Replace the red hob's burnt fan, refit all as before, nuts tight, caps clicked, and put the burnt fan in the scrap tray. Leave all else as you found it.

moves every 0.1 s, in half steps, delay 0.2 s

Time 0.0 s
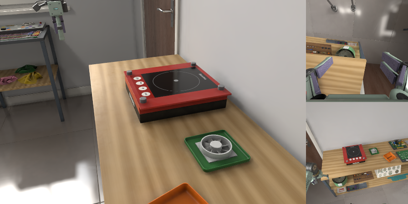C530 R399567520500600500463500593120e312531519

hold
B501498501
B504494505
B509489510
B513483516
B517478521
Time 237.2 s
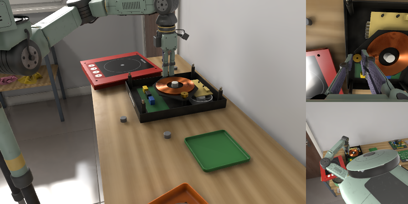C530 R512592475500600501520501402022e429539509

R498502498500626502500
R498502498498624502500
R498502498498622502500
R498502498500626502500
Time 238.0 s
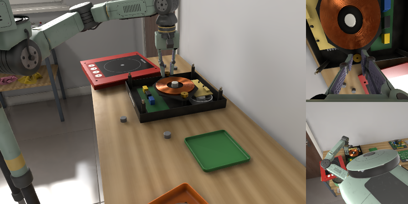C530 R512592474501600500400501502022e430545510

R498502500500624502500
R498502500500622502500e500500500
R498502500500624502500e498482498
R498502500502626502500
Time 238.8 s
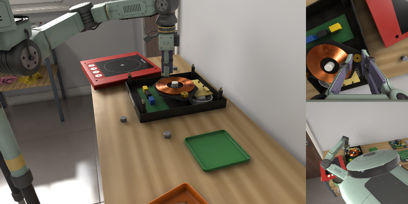C530 R512592474500600500518500598022e430546510

hold
R500502500500450500510
R500502500500400500508
R500500500500376500500
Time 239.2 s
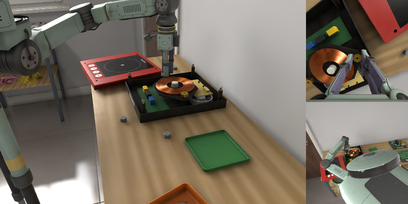C530 R512592474500600500521500598022e430546510

R500498500500378500500
R500498500500374500500
R500500500500374500500
R500500500500376500500
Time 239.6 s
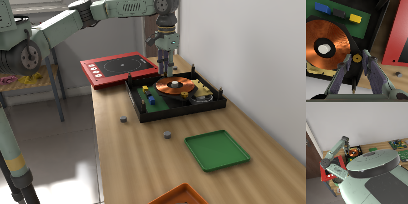C530 R512592474500600500439500579030e429543510

R500500500500376500500
R500500502500374500500
R500498502500376500500
R500500500500378500500
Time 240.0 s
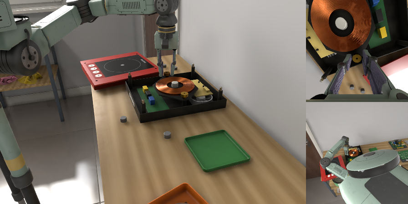C530 R512592474500600500400500501030e429538509

R500500500500378500500
R500500500500374500500
R500500500500376500500
R500498500500376500500e494482496
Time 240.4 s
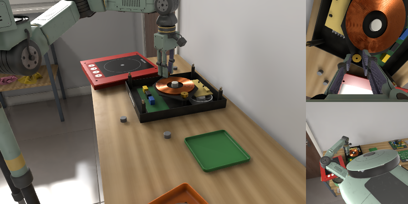C530 R512592474500600500436500423030e428533508

R500500500500376500500e498498500
R500500500500376500500
R500500500502374500500e500506502
R500498500502374500500
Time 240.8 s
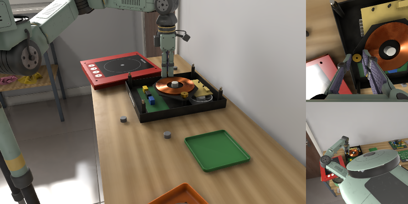C530 R512592474500600500519500402030e427529507

R500500500500378500500e500500500
R500498500500378500500e500506502
R500500498500378500500
R500502500500378500500e500504502
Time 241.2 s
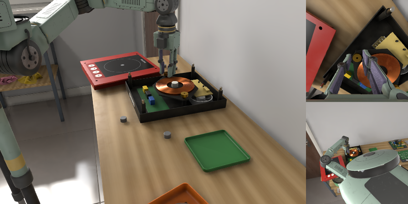C530 R512592474500600500589500454030e428528506

R500500500500378500500e502506502
R500500500500376500500
R500500500502392500485
R500498500500476500500
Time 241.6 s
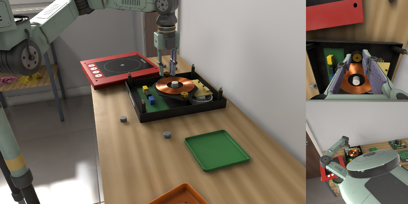C530 R512592474500600500591500541030e428529507

R500500500500566500500
R500500500500614500500e502536512
R500502500500622500500
R500502500498626500500
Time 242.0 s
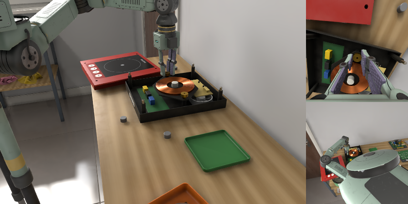C530 R512592474500600500592500540023e427528506

R500502500498626500490
R500502500500622500500
R500502500500624500500
R500502498500624500500
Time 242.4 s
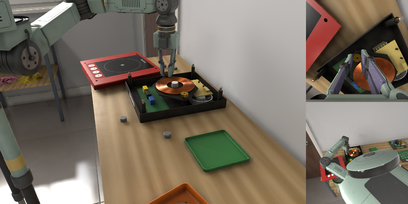C530 R512592474500600500588500453022e428535508

R500502498500624500500
R500502498500624500500
R500502498500624502500
R500502498500624502500
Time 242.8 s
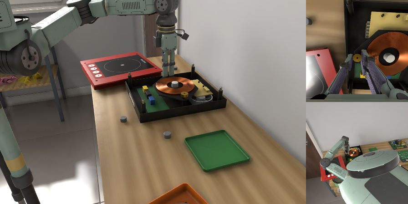C530 R512592475500600500519500402022e429539509

R500502498500626502500e508528502
R498502498498624500500
R498502498498616500500
R498502498500590502500
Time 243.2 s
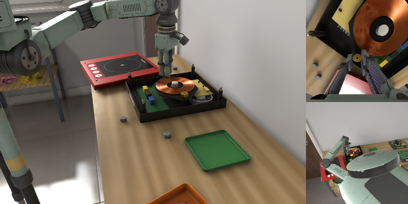C530 R512592475500600501435501424022e430544510

R498502498500560502500
R498502498500546502500
R498502498500542502500e498494500
R500500500500496500500e500500500
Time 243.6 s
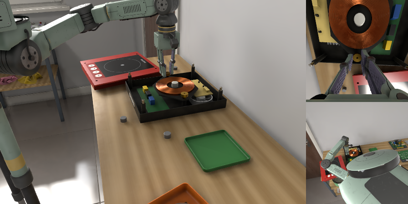C530 R512592475500600500404500472022e430547510

hold
hold
hold
hold
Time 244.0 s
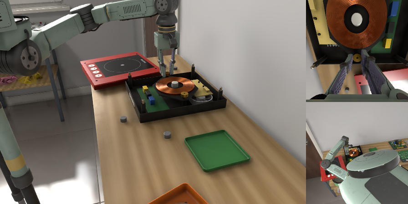C530 R512592475500600500403500475022e430547510

R500500500500524500500
R500500500500550502500e496476498
R500500500500562502500
R500500500500560500500
R500500500500538500500
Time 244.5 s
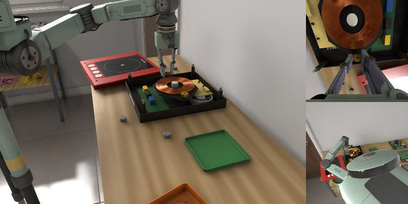C530 R512592475500600500400500491022e430545510

R500500502500516500500
hold
hold
R500500502500500500510
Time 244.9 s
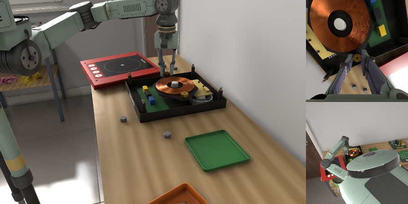C530 R512592474500600500402500519022e430545510

R500500502500500500509
hold
hold
R500496498500500500504
